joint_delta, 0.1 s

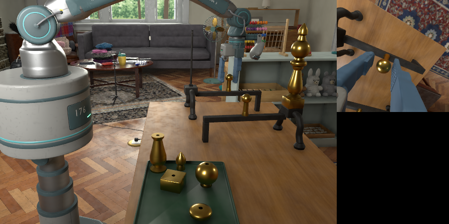R joints -30 63 54 0 63 93, 665 370 139, 0 -1 -100, 89 46 0, 46. Torso joints 247. Base. Camera 765 -894 439, -28 90 -34, 96 29 0

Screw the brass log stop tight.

R494494512502494241500 B500500500
